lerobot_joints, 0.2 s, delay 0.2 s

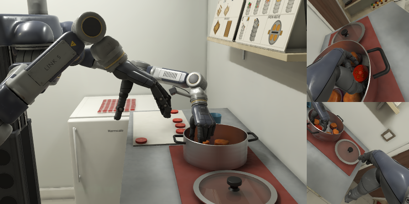R joints 94 76 -53 124 88 -92 14, 358 -333 271, 0 0 -100, 99 17 0, 96, tips 15 -12 123, 21 106 124, 4 106 125, -13 107 122, -28 104 102. L joints 14 71 -81 54 102 -64 -45, 549 -27 60, -17 -4 -99, -21 98 0, 36, tips 15 -12 124, 15 -82 125, 6 -44 74, -10 -41 65, -22 -40 58. Torso joints 654. Base. Camera 358 -1072 490, 4 97 -25, 100 -5 -2
{"right_j1.pos": 93.9, "right_j2.pos": 76.4, "right_j3.pos": -53.3, "right_j4.pos": 123.6, "right_j5.pos": 88.1, "right_j6.pos": -92.1, "right_j7.pos": 14.4, "right_grip.pos": 100, "right_thumb_x.pos": 15.0, "right_thumb_y.pos": -12.0, "right_thumb_z.pos": 123.1, "right_index_x.pos": 21.1, "right_index_y.pos": 105.7, "right_index_z.pos": 124.2, "right_middle_x.pos": 4.0, "right_middle_y.pos": 106.3, "right_middle_z.pos": 125.3, "right_ring_x.pos": -12.5, "right_ring_y.pos": 106.7, "right_ring_z.pos": 121.6, "right_little_x.pos": -28.1, "right_little_y.pos": 104.4, "right_little_z.pos": 102.2, "left_j1.pos": 14.1, "left_j2.pos": 70.8, "left_j3.pos": -81.0, "left_j4.pos": 53.6, "left_j5.pos": 102.1, "left_j6.pos": -63.7, "left_j7.pos": -44.8, "left_grip.pos": 38, "left_thumb_x.pos": 14.7, "left_thumb_y.pos": -11.7, "left_thumb_z.pos": 124.5, "left_index_x.pos": 15.0, "left_index_y.pos": -81.6, "left_index_z.pos": 125.4, "left_middle_x.pos": 6.4, "left_middle_y.pos": -43.8, "left_middle_z.pos": 73.8, "left_ring_x.pos": -9.7, "left_ring_y.pos": -40.9, "left_ring_z.pos": 64.9, "left_little_x.pos": -21.9, "left_little_y.pos": -40.0, "left_little_z.pos": 58.4, "t1.pos": 654.3, "forward.pos": 0.0, "left.pos": 0.0, "turn_left.pos": 0.0}

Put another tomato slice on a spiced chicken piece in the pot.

{"right_j1.pos": 93.9, "right_j2.pos": 76.4, "right_j3.pos": -53.2, "right_j4.pos": 123.6, "right_j5.pos": 88.1, "right_j6.pos": -92.1, "right_j7.pos": 14.4, "right_grip.pos": 100, "right_thumb_x.pos": 14.9, "right_thumb_y.pos": -12.0, "right_thumb_z.pos": 123.1, "right_index_x.pos": 21.1, "right_index_y.pos": 105.6, "right_index_z.pos": 124.3, "right_middle_x.pos": 3.9, "right_middle_y.pos": 106.3, "right_middle_z.pos": 125.3, "right_ring_x.pos": -12.6, "right_ring_y.pos": 106.7, "right_ring_z.pos": 121.6, "right_little_x.pos": -28.2, "right_little_y.pos": 104.3, "right_little_z.pos": 102.2, "left_j1.pos": 13.5, "left_j2.pos": 76.7, "left_j3.pos": -77.9, "left_j4.pos": 53.2, "left_j5.pos": 103.8, "left_j6.pos": -68.9, "left_j7.pos": -42.0, "left_grip.pos": 38, "left_thumb_x.pos": 14.7, "left_thumb_y.pos": -10.6, "left_thumb_z.pos": 124.5, "left_index_x.pos": 15.0, "left_index_y.pos": -83.2, "left_index_z.pos": 125.4, "left_middle_x.pos": 6.4, "left_middle_y.pos": -43.9, "left_middle_z.pos": 73.5, "left_ring_x.pos": -9.7, "left_ring_y.pos": -40.0, "left_ring_z.pos": 65.6, "left_little_x.pos": -20.9, "left_little_y.pos": -39.1, "left_little_z.pos": 59.3, "t1.pos": 654.1, "forward.pos": 0.0, "left.pos": 0.0, "turn_left.pos": 0.0}
